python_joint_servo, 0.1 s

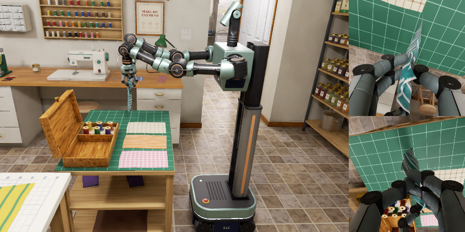R joints 80 -15 37 5 -111 -157, 687 -48 1109, 7 15 -99, -99 11 -5, 0, tips 0 3 142, 12 9 145, -12 8 145. L joints 80 -15 31 8 -112 -149, 667 38 1079, -6 -17 -98, 97 21 -9, 0, tips 0 4 142, 12 -7 145, -12 -6 145. Torso joints 699. Base. Camera 516 1661 1582, -7 -92 -40, -100 6 3
right.servo_j([1.397, -0.266, 0.645, 0.083, -1.939, -2.745])
right.gripper.move(0.000)
right.move_thumb(0.000, 0.003, 0.142)
right.move_index(0.012, 0.009, 0.145)
right.move_middle(-0.012, 0.008, 0.145)
left.servo_j([1.398, -0.267, 0.540, 0.143, -1.947, -2.607])
left.gripper.move(0.000)
left.move_thumb(0.000, 0.004, 0.142)
left.move_index(0.012, -0.007, 0.145)
left.move_middle(-0.012, -0.006, 0.145)
torso.move(0.699)
base.move(0.000, 0.000, 0.000)

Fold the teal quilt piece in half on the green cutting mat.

right.servo_j([1.427, -0.258, 0.574, 0.100, -1.957, -2.722])
right.move_thumb(0.000, 0.017, 0.134)
right.move_index(0.012, -0.003, 0.139)
right.move_middle(-0.012, -0.003, 0.140)
left.servo_j([1.390, -0.274, 0.526, 0.132, -1.944, -2.639])
left.move_thumb(0.000, 0.001, 0.141)
left.move_index(0.012, -0.001, 0.142)
left.move_middle(-0.012, -0.001, 0.142)
